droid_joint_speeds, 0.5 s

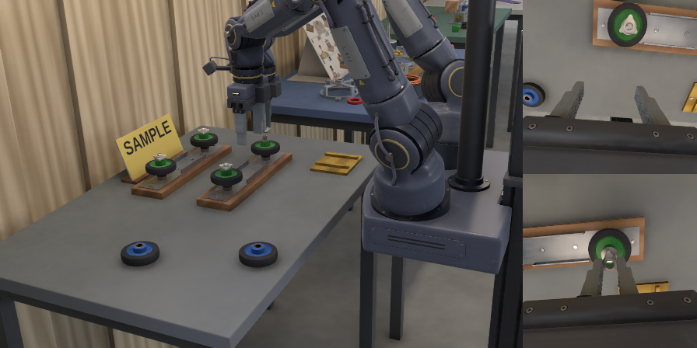R joints -38 44 -29 88 0 58 14, 502 -88 118, 0 0 -100, 0 -100 0, 18. L joints -10 20 9 105 -25 64 31, 420 148 177, 1 0 -100, 1 -100 0, 70. Torso joints 530. Base. Camera -241 1398 657, 42 -82 -38, -90 -44 -4

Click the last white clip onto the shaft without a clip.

[0.03, 0.06, 0.02, 0.02, 0.01, -0.08, -0.01, 1.00, 0.00, 0.00, 0.00, 0.00, 0.00, 0.00, 0.00, 0.37, 0.000, 0.000, 0.000, 0.000]
